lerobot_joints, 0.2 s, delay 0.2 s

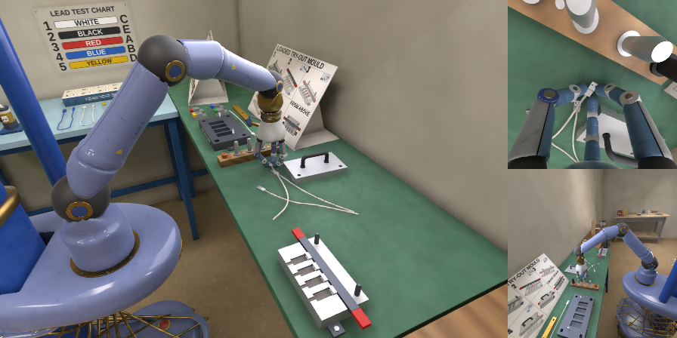R joints -14 36 23 85 -16 61 29, 517 256 15, 2 0 -100, 98 20 2, 15, tips 0 -18 147, 11 7 147, -13 8 147. Torso joints 427. Base. Camera 386 -556 532, 7 83 -55, 99 -11 -4
{"j1.pos": -14.1, "j2.pos": 36.3, "j3.pos": 22.8, "j4.pos": 85.0, "j5.pos": -15.9, "j6.pos": 61.1, "j7.pos": 29.0, "grip.pos": 10, "thumb_x.pos": 0.0, "thumb_y.pos": -18.0, "thumb_z.pos": 146.6, "index_x.pos": 11.0, "index_y.pos": 7.2, "index_z.pos": 147.0, "middle_x.pos": -12.7, "middle_y.pos": 7.5, "middle_z.pos": 147.0, "t1.pos": 426.8, "forward.pos": 0.0, "left.pos": 0.0, "turn_left.pos": 0.0}

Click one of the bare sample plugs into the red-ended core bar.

{"j1.pos": -14.1, "j2.pos": 36.4, "j3.pos": 22.8, "j4.pos": 85.1, "j5.pos": -16.0, "j6.pos": 61.1, "j7.pos": 28.9, "grip.pos": 5, "thumb_x.pos": 0.0, "thumb_y.pos": -16.1, "thumb_z.pos": 146.0, "index_x.pos": 3.8, "index_y.pos": 1.9, "index_z.pos": 145.5, "middle_x.pos": -10.0, "middle_y.pos": 6.0, "middle_z.pos": 145.8, "t1.pos": 426.6, "forward.pos": -0.1, "left.pos": 0.0, "turn_left.pos": 0.0}
